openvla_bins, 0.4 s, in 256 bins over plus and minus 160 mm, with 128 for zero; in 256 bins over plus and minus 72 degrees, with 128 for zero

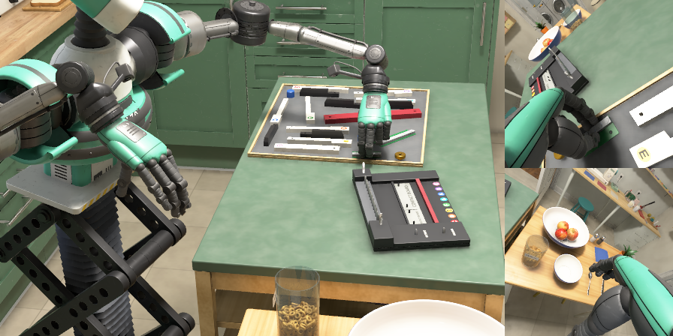R -159 46 1333, 5 89 46, 89 17 -42, 96, tips 15 -12 123, 21 106 124, 4 106 125, -13 107 122, -28 104 102. L 272 -42 1995, 4 90 44, 18 -44 88, 9, tips 15 -34 124, 23 -59 125, 6 -57 125, -10 -41 62, -21 -39 56. Base. Camera 915, -4 -89 -46

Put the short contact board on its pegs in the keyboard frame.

128 128 128 128 128 128 255 128 128 128 128 128 128 128 128 128 128 128 128 128 128 128 128 120 124 128 128 128 0 128 128 128 128 128 128 128 128 128 128 128 128 128 128 128 128 128 128
